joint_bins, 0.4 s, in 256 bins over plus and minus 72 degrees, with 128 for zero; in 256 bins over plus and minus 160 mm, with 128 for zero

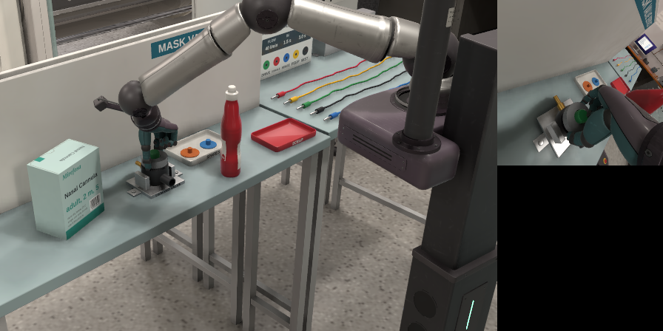R joints -57 75 -11 55 -28 64 120, 519 403 970, 0 0 -100, 63 -78 0, 38, tips 15 10 125, 15 82 125, 6 43 71, -10 40 64, -21 39 57. Torso joints 890. Base. Camera -786 1077 1784, 70 -51 -50, -58 -81 3

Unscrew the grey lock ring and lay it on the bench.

127 114 118 165 89 56 100 62 128 131 127 128 126 127 128 128 124 128 128 125 128 128 125 127 128 128 128
